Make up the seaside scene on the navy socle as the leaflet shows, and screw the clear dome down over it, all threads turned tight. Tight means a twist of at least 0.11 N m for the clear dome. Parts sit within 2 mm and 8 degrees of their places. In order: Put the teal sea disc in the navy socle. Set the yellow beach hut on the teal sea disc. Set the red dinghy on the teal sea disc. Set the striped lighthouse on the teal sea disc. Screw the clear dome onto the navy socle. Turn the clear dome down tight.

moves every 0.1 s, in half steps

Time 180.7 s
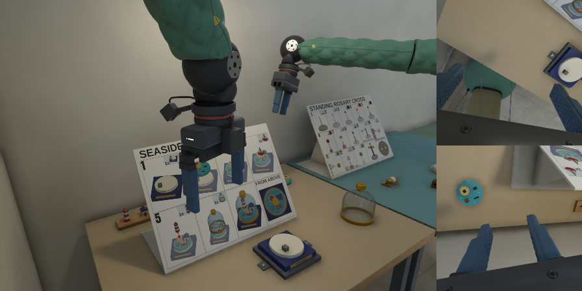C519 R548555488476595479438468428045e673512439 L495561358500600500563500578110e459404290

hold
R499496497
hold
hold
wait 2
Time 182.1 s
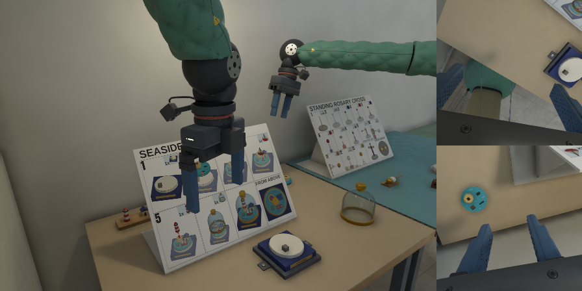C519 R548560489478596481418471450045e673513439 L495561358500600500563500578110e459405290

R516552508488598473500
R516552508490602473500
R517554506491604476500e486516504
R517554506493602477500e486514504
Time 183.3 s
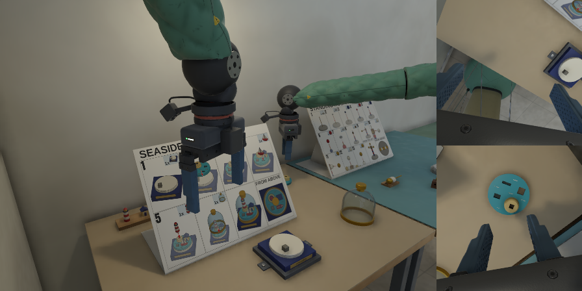C519 R558600495498600499509502600045e670521438 L495561358500600500563500578110e459404290

R506562500503532497500
R503538499503514499500
R501514498
hold
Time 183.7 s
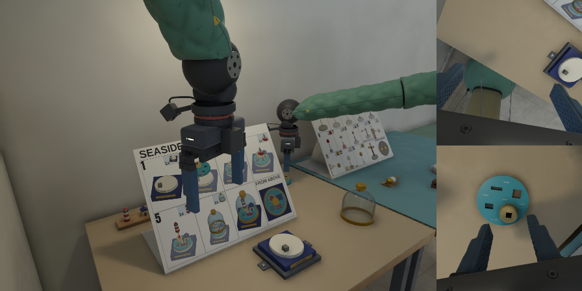C519 R559611496500600500524500597045e669525438 L495561358500600500563500578110e459404290

hold
hold
hold
Re485498508
Re481486513
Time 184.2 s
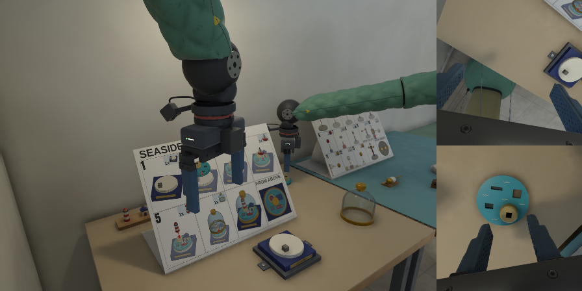C519 R559610495500600500524500597045e669524438 L495561358500600500563500578110e459405290

Re481484513
Re482488511
R501496496e482486511
Re482486511
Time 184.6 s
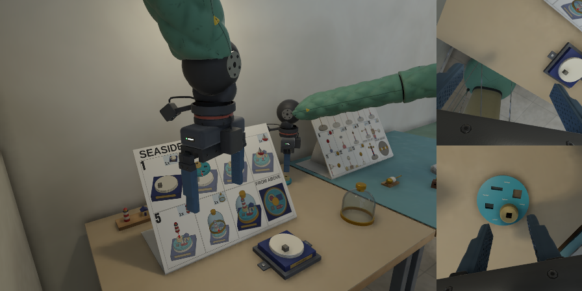C519 R559610495500600500524500597045e668519440 L495561358500600500563500578110e459404290

Re479486512
Re479488512
Re479486512
Re480490510
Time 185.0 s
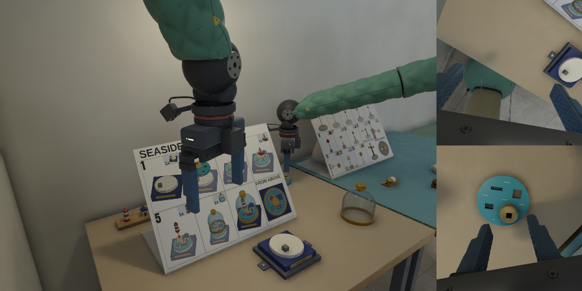C519 R559611495500600500524500597045e667514441 L495561358500600500563500578110e459405290

R501494498e480488510
Re480488510
Re480486510
Re480484510
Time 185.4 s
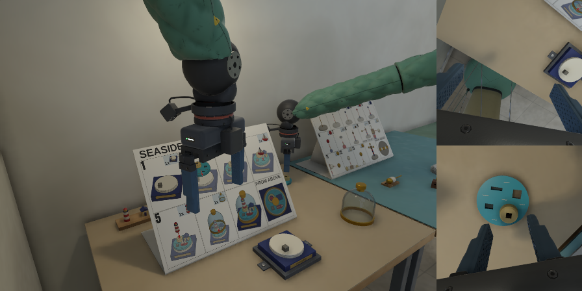C519 R559611496500600500524500597045e666509442 L495561358500600500563500578110e459405290

Re477484511
hold
Re478490509
Re475484511
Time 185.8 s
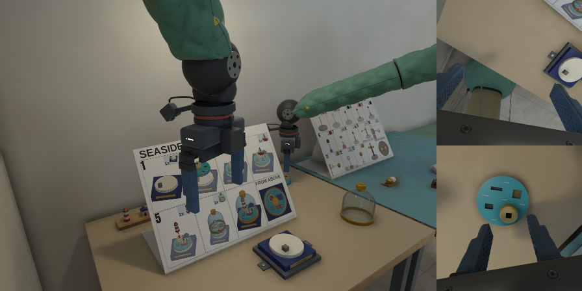C519 R559611495500600500524500597045e664506443 L495561358500600500563500578110e459405290

Re473480512
Re473484512
Re475482511
Re475482511
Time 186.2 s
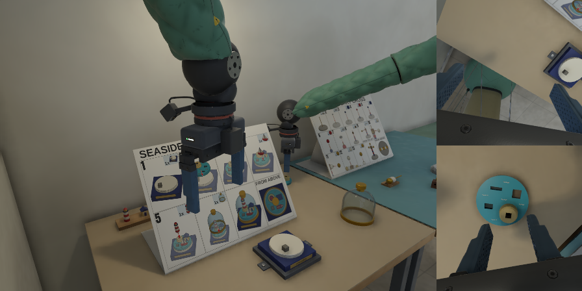C519 R559611496500600500524500597045e663501444 L495561358500600500563500578110e459405290

Re471482511 Le492512510
Re471482511
Re471478511
Re468480513
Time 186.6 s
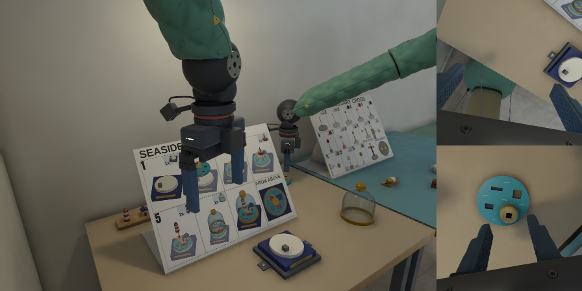C519 R559611495500600500524500597045e660496445 L495561358500600500563500578110e459404290

Re468480513
Re466478512 Le492512510
Re465476511 Le494516511
Re460474512
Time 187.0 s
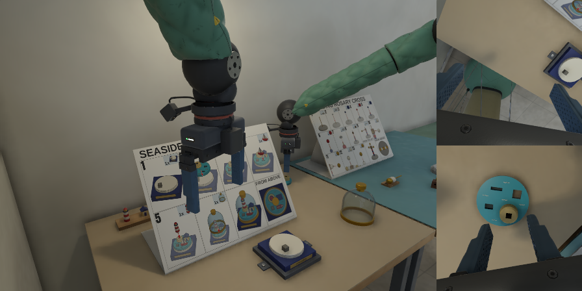C519 R559611496500600500524500597045e658490446 L495561358500600500563500578110e460404290

Re463474511
Re458472511
Re458474511
Re456472511
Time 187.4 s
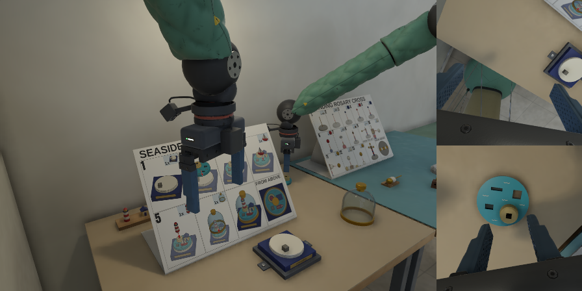C519 R559611496500600500524500597045e654484447 L495561358500600500563500578110e460404290

Re459474509
hold
hold
hold
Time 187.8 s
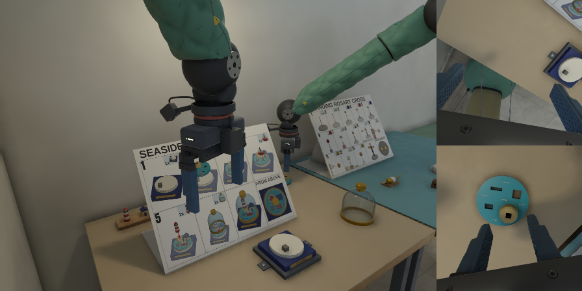C519 R559611496500600500524500597045e651480448 L495561358500600500563500578110e460404290

R501508496e478518507
R499522496e480534508
R501534496e480540508
R501536496e480544508
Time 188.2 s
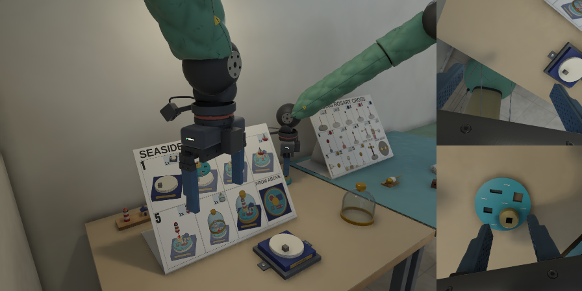C519 R559615496500600500524500597045e651485448 L495561358500600500563500578110e460404290

R502528494e476536509
R502520494500500500500e481528506
R499506497e481524506
Re488524504
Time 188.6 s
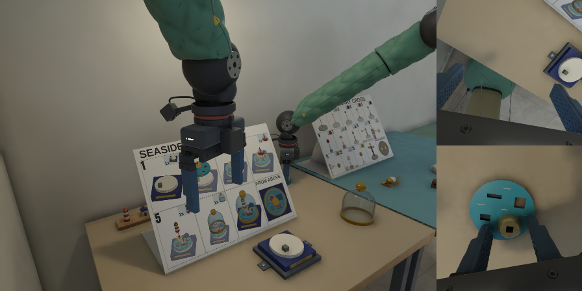C519 R559621495500600500524500597045e651490448 L495561358500600500563500578110e460404290

R501498496
hold
hold
R501496498500500500460
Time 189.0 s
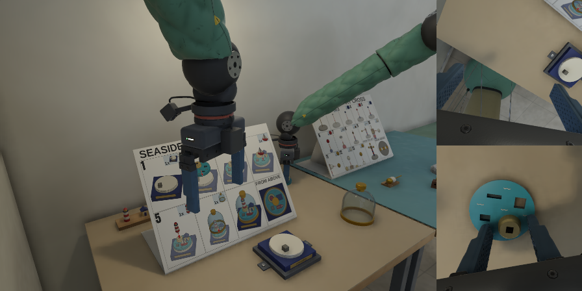C519 R559621495500600500524500597045e652491448 L495561358500600500563500578110e460404290

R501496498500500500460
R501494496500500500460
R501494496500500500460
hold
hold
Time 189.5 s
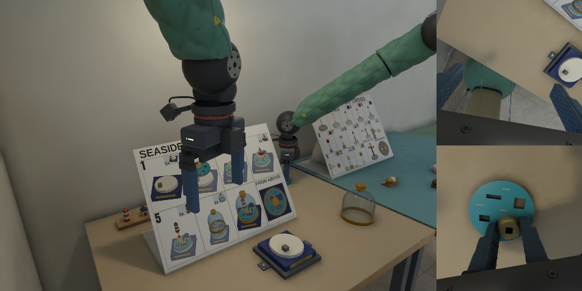C519 R559621495500600500524500597027e652491448 L495561358500600500563500578110e460404290

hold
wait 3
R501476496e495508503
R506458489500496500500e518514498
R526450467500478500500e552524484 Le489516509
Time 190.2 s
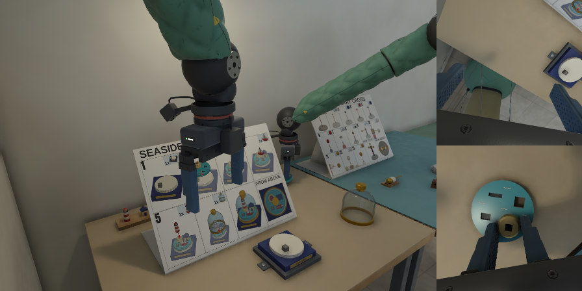C519 R559617495500600500523500597029e655492447 L495561358500600500563500578110e460404290

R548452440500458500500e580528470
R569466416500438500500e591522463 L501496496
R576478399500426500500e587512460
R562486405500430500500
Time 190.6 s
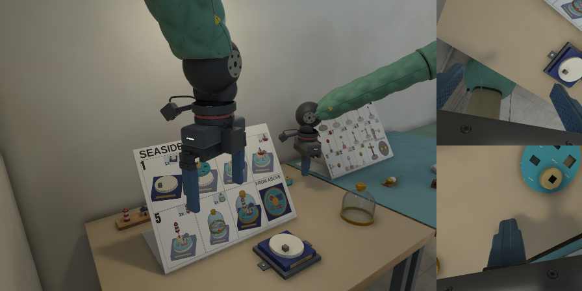C519 R573610477500600500476500597000e677496438 L495561358500600500563500578110e459404290

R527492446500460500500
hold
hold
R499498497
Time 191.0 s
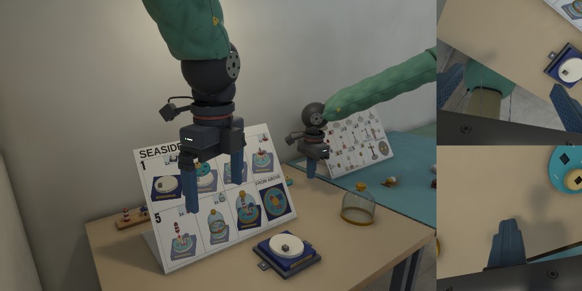C519 R574610473500600500465500594000e681497436 L494561358500600500563500578110e459405290

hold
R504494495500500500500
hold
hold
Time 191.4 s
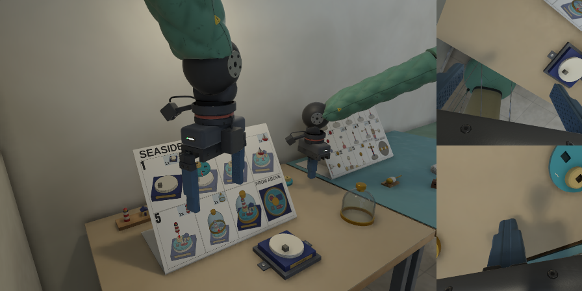C519 R575609472500600500465500594000e682497435 L495561358500600500563500578110e459404290

hold
R497496501500502500540
R489496513500512500540
R476498528500524500540
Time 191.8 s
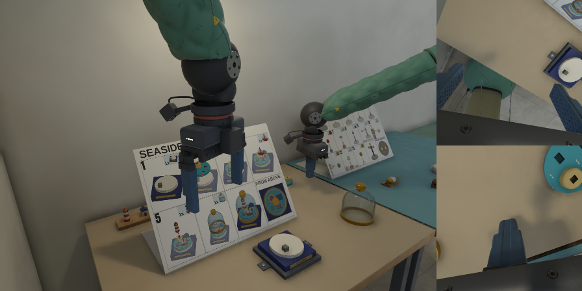C519 R573609475500600500471500596000e681497436 L495561358500600500563500578110e459405290

R460498550500540500540
R450498566500552500540
R448496567502554501540
R452496560502548501523e423496533
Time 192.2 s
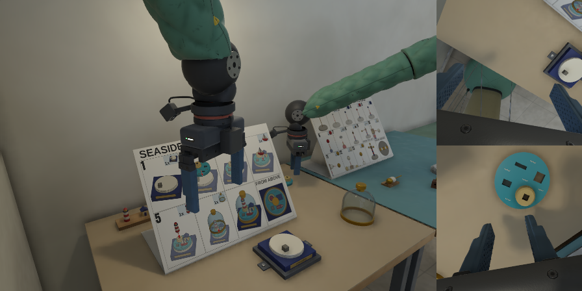C519 R564610487500600500502500600040e669496442 L495561358500600500563500578110e459404290

R467496542502536501500
R478494528502524501500
R492496510500512500500
R497496501
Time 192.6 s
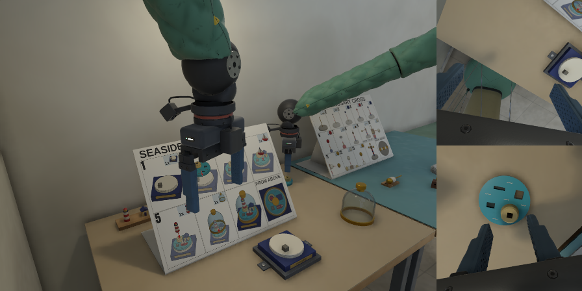C519 R559610494500600500521500598044e662496445 L495561358500600500563500578110e459404290

hold
hold
R501510496
R501524496
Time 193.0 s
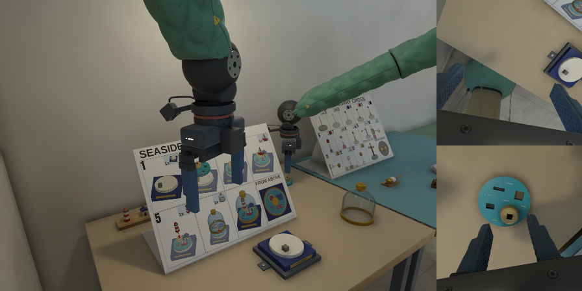C519 R559612494500600500521500598044e661496445 L495561358500600500563500578110e459405290

R501536496
R499536497
R501530496
R501520498
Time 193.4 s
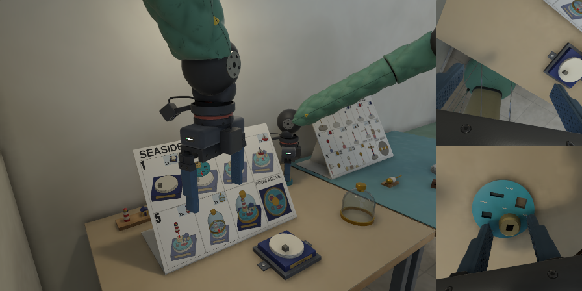C519 R559620494500600500521500598044e658498446 L495561358500600500563500578110e459405290

R501510496
R501502496
hold
R501496498500500500460
R499496497500500500460
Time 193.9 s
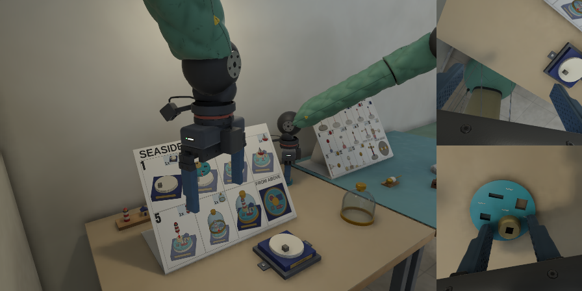C519 R559621494500600500521500598044e657499446 L495561358500600500563500578110e459405290

R499496496502500501460
R501496496502500501472
hold
hold
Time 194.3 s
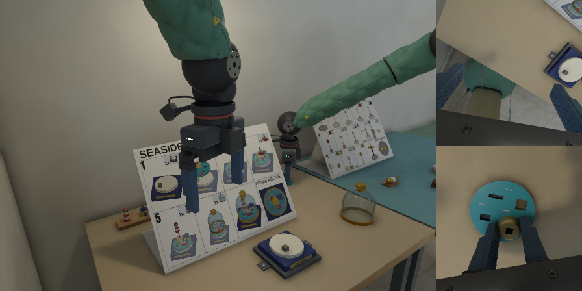C519 R559621494499600500521500598027e658499446 L495561358500600500563500578110e459405290

hold
hold
R501476496
R504454493500498500500
R515430480500486500500
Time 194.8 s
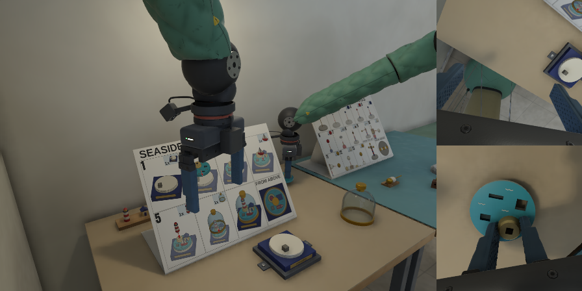C519 R560615493499600500519500598027e660498446 L495561358500600500563500578110e459405290

R531422460501470498500e546482484
R555440432501450498500e566486474
R572466406498432499500
R575486390498418499500 L501498496
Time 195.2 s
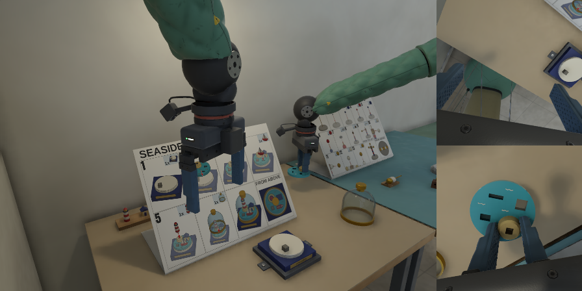C519 R571605478500600501479499598027e677495438 L495561358500600500563500578110e460404290

R559492387498414499500
R535494383500410500500
R513494380500408500500
R485492381499408497500
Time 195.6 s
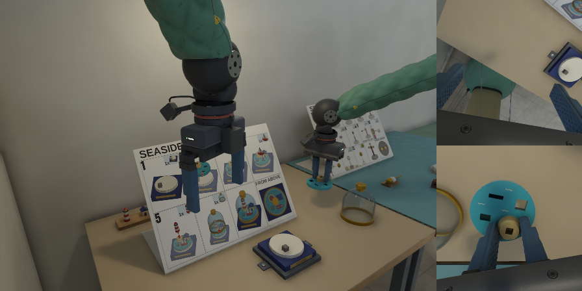C519 R577604454499600501424499565027e690497430 L495561358500600500563500578110e459405290

R462492382499408497500
R437492386498412499500e438496540
R423494390500416500500e413492551
R414490393500418500500
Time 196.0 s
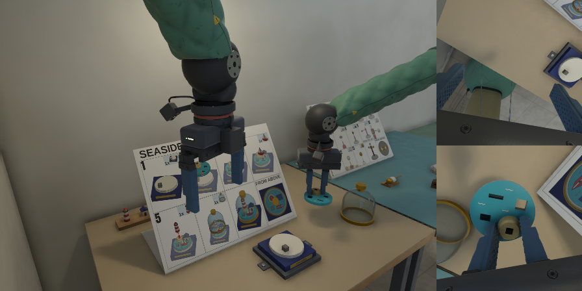C519 R563603431500600501400500507027e681496436 L495561358500600500563500578110e459405290

R412490392500418500500
R411490394498420499500e374494554
R411492394498420499500e363494551
R416490400500424500500e359490543
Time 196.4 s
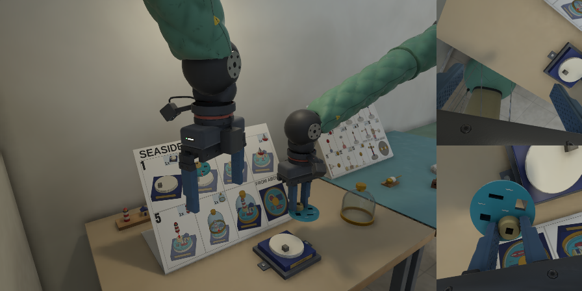C519 R545602410500600500413500451027e656495447 L495561358500600500563500578110e459405290

R419492401499426502500e358490534
R431500416500436500500
R447508438500452500500
R470516463499472502500
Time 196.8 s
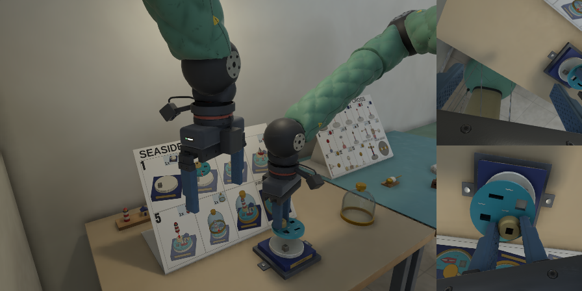C519 R531603395500600501440501420027e630494453 L495561358500600500563500578110e460404290

R489520484499488502500
R500514494
hold
hold
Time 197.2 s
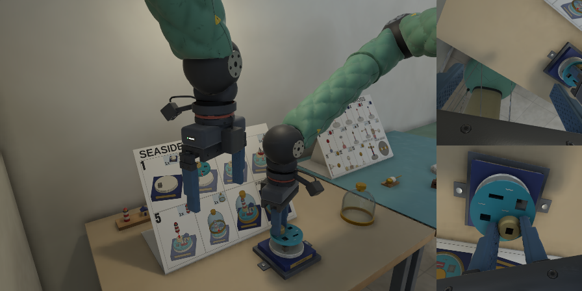C519 R531606394499600500443500418027e627496453 L495561358500600500563500578110e460404291

hold
R501506498
R503512499
R503514499
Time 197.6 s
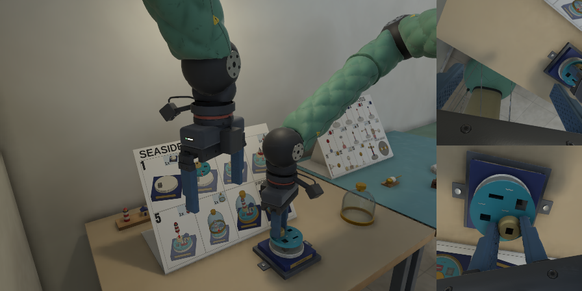C519 R531608394500600500443500418027e627497453 L495561358500600500563500578110e460404290

R501512496
R501514496
R501514498
R499514497
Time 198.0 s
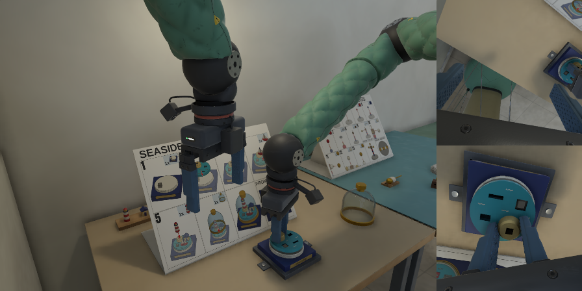C519 R531611394500600500443500418027e626498453 L495561358500600500563500578110e460404290

R499510497
R501504496
hold
hold
R501504496498500499511
